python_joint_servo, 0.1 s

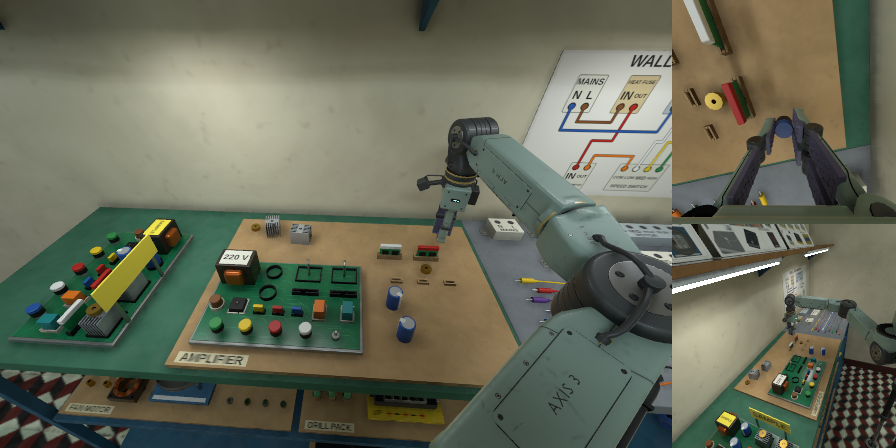R joints 59 101 -85 73 -81 98 -60, 792 -225 64, 0 0 -100, 97 -25 0, 21. Torso joints 583. Base. Head 4 38. Camera 243 6 506, 79 5 -62, 7 -100 0
arm.servo_j([1.027, 1.767, -1.487, 1.268, -1.407, 1.706, -1.053])
arm.gripper.move(0.021)
torso.move(0.583)
base.move(0.000, 0.000, 0.000)
head.move(0.068, 0.663)

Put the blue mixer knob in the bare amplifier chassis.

arm.servo_j([1.074, 1.809, -1.441, 1.384, -1.357, 1.739, -0.970])
arm.gripper.move(0.011)
